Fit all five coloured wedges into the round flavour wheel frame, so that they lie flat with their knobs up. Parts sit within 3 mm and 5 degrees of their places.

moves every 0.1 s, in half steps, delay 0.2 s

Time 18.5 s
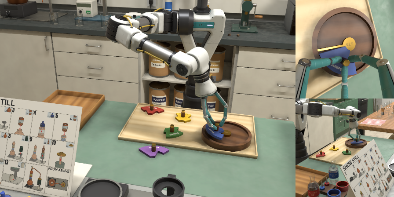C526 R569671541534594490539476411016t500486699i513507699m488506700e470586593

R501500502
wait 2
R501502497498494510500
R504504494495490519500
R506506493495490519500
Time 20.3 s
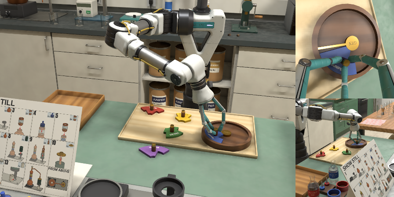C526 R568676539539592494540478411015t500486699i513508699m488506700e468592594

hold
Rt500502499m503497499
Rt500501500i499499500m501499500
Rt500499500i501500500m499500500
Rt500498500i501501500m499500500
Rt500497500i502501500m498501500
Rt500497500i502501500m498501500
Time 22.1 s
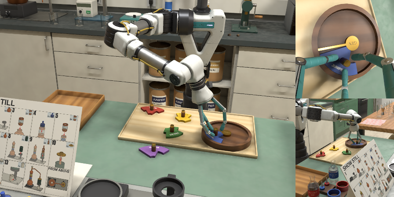C526 R568676540539592494538477410036t500476699i521512699m479512700e468592594

R480428498501514497500e475466519
R453434492500530494500e454468535
R427448487498548490500e433472552
R406468483497560488500e416484568
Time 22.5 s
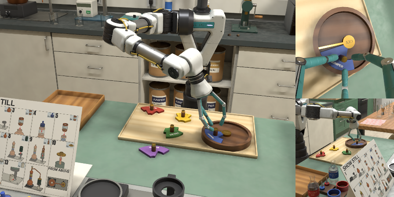C526 R564666538540591490529477407036t500476699i521512699m479512700e465587597

R396480481496566486500e417490572
R394488480495568487500e421492575
R396492481494568485500e429492573
R396496481492570486500
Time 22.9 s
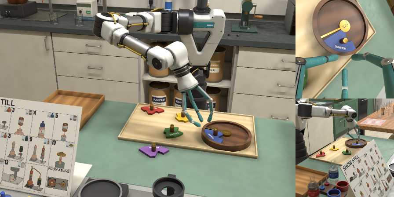C526 R550663535540588475498474403036t500476699i521512699m479512700e452584607

R398498480491570489500
R398502480491570489500
R400504479489568489500
R400508479490568491500
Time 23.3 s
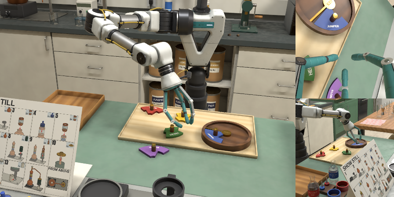C526 R533663530534584457461471413036t500476699i521512699m479512700e443583618

R400512479488568492500
R405518479487568495500
R411524479487564495500e489508515
R430528484490550496500e496506506
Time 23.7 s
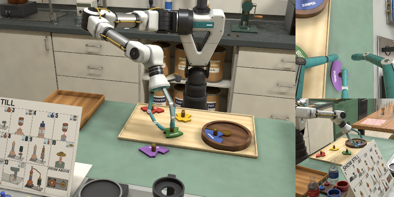C526 R514665525517579441428469438036t500476699i521512699m479512700e438583625

R452528490493536499500e496508502
R474520496496520500500
hold
hold
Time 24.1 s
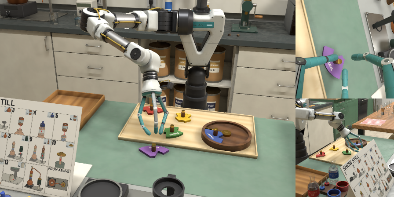C526 R505669523506576436417468454036t500476699i521512699m479512700e438584625

hold
hold
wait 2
R503496501
hold
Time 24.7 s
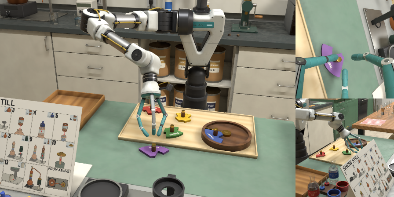C526 R505670523506576436417468455036t500476699i521512699m479512700e438585625

hold
R504504498
R505514496
R506528489
R507538486
R506546489498500501500
R504548494
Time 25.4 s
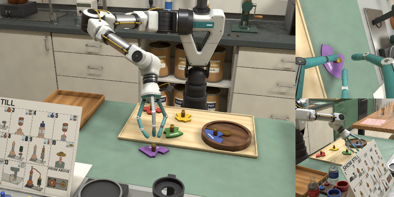C526 R505673521506576436417468455036t500476699i521512699m479512700e439586623

R502542499
R503532501
R503520503
hold
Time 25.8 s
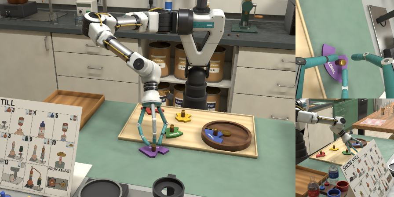C526 R506680520506576435417467455036t500476699i521512699m479512700e440589621

hold
hold
hold
Rt500505500i497498500m505497499
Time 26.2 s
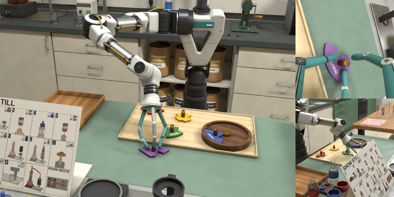C526 R506682520505576435417467455036t500476699i521512699m479512700e440590620

hold
Rt500505500i497498501m505497500
Rt500504500i497498500m504498500
Rt500504500i496498500m504498500
Rt500504500i496498500m504497500
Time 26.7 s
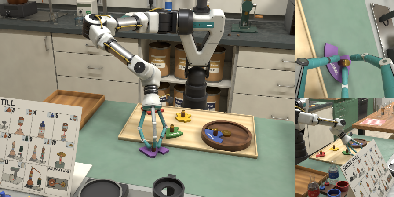C526 R506682520505576435417467455022t500483699i517510699m486509699e440590620

Rt500504500i496498500m504497500
Rt500501500i496498500m499500500
Rt500503499i495497498m504497498
Rm505497498
R501494502i497498498
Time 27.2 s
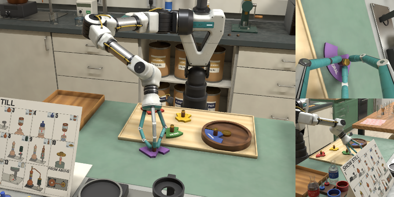C526 R506682520505576435417467455018t500485700i514508700m487508700e440590620

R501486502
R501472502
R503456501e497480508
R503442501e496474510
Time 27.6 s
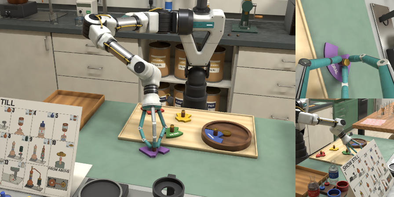C526 R506681520505576435417467455017t500485699i514508699m488507699e440589621

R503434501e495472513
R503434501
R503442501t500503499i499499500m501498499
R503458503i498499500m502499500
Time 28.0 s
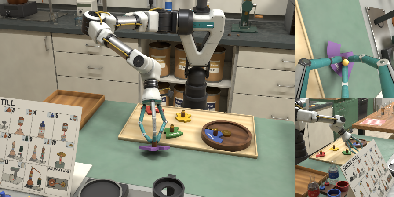C526 R506673520505576435417467455014t500486699i513507698m490506699e439585623

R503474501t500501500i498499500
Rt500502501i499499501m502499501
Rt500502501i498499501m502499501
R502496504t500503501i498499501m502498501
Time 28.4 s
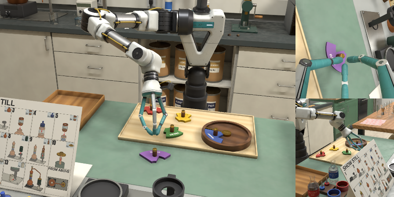C526 R506667520505576435417467455008t500489699i510506698m493504699e439583624

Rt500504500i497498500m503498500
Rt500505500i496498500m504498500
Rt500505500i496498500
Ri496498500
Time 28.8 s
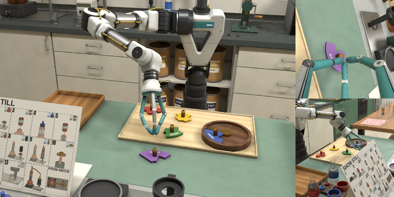C526 R506666520505576435417467455001t500493700i508504699m495503699e439583624

R505502496498504501500t500494500i504502500m494503500
R509508485498514501500t500488499i509505499m489505499
R513516475496522502500t500483499i514508499m485508499
R515520468496526502500t500488500i511506500m489506500
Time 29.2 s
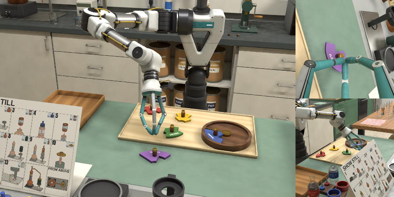C526 R506667519503576435415467458016t500485700i512507699m488507700e439583623

R514518472496524502500
R510510483t500498500
hold
hold
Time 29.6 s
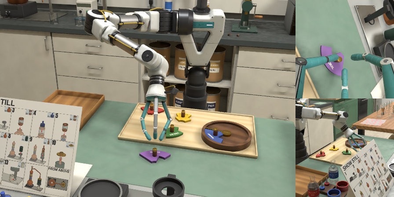C526 R507670515496575434412466468034t500476700i521512699m480512700e445584615

hold
hold
R502504499
R500514496
R498526490502500499500
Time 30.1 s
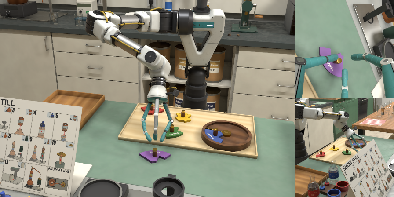C526 R507670514495574433411466469035t500476699i521512699m480512700e445585614

R498538486
R498544490501500497500
R500546494
R500540500
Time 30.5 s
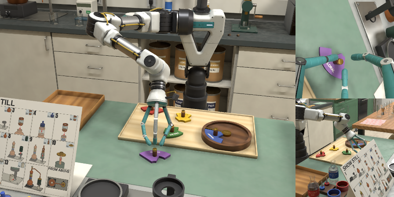C526 R506677512495575434411467469035t500476699i521512699m480512700e446587613

R503530501
R503518503
R503508501
hold
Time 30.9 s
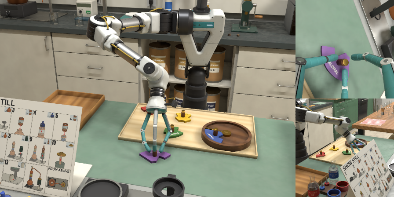C526 R506682512496575434411467469035t500476699i521512699m480512700e447590612

hold
hold
Rt500505500i496498500m505497500
hold
Rt500505500i496498500m505497500
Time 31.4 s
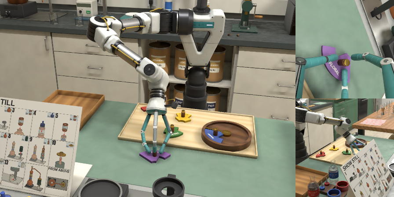C526 R506682512496575434411467469033t500477699i520511699m480511700e447590612

Rt500505500i496498500m505497500
Rt500505500i496498500m505497500
Rt500505500i496498500m505497500
Rt500501500i499500500m501500500
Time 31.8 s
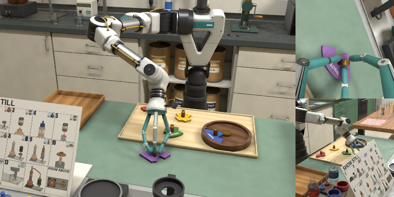C526 R506682512496575434411467469019t500484700i515509699m487507700e447590612

Rt500503498i495497498m506497497
R502494504e502494499
R502486504t500504499m506496498
R503472503m505496499
R503456501
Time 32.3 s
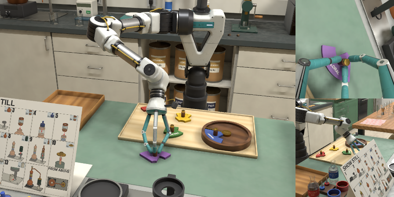C526 R506682512496575434411467469016t500485699i513508699m488507699e447590612

R503444501
R503434501
R503434501
R501442502
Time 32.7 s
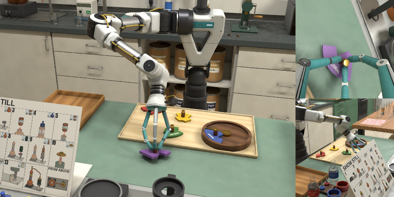C526 R507676512496575434411467469016t500485699i513507699m489507700e446586613

R501456502i498499500m504495498
hold
hold
hold
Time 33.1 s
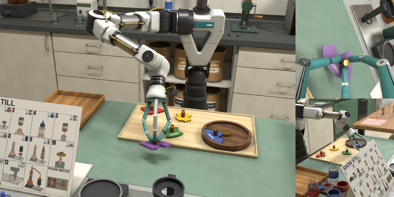C526 R506668512496575434411467469016t500485699i513507699m488507700e445584615

hold
hold
R509484505
R518472512503498501500
R545460529506494500500e507476497
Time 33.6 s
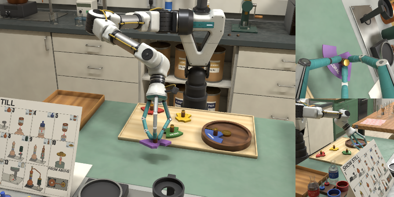C526 R506667512496575434411467469016t500485699i513507699m488507700e445583615

R573454545511490500500
R597456561513488501500
R612462570515486500500
R619472576516484502500
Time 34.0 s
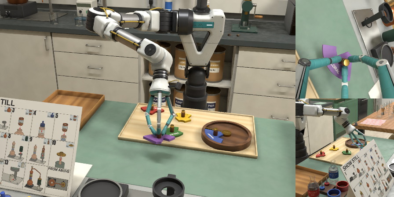C526 R513662516498577436412469465016t500485699i513507699m488507700e448579613

R622478579516484502500e546474461
R625482580516482502500e554474458
R627486581518482501500e563476454
R626490582518482501500e568476454
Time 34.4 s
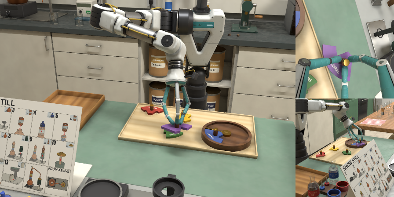C526 R532658528502582443415471455016t500485699i513507699m488507700e455575607

R627494581518484501500
R625500580517484504500
R625504580517482504500
R624510578517482504500
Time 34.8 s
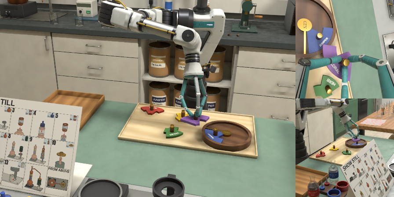C526 R552657541506587451420475445016t500485699i513507699m488507700e467571599

R621518575516484502500
R595542562514488503500e578514458
R565564542509490501500
R533568523
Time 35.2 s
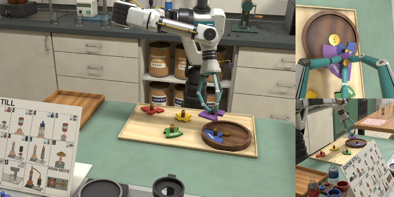C526 R571659553508591460426479436016t500485699i513507699m488507700e482571591

R514556512i499498499
R505534507
R504516505500500500500
hold
